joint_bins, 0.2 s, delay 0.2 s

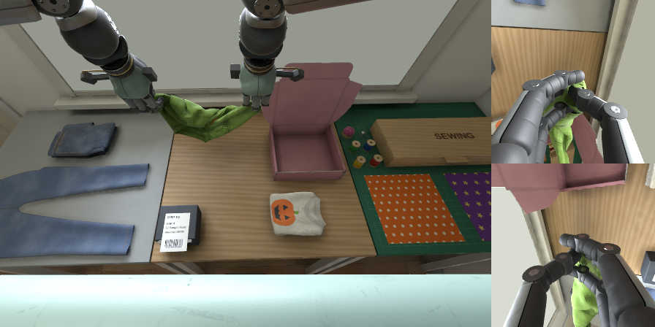R joints 120 13 -112 102 -69 3 -2, 583 -24 350, 38 1 -93, -93 1 -38, 0, tips 0 2 141, 23 -7 141, 0 16 149, -23 -7 140. L joints 119 48 -112 115 -73 -3 -24, 576 244 349, 38 0 -93, 93 1 38, 0, tips 0 2 141, 23 4 141, 0 -15 148, -23 3 142. Torso joints 795. Base. Head 0 57. Camera 126 1 747, 54 0 -84, 0 -100 0

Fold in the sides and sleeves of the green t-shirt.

132 130 129 139 126 118 137 1 128 128 128 128 128 128 128 128 128 128 128 128 132 137 129 139 128 119 129 0 128 128 128 128 128 128 128 128 128 128 128 128 128 128 128 128 128 128
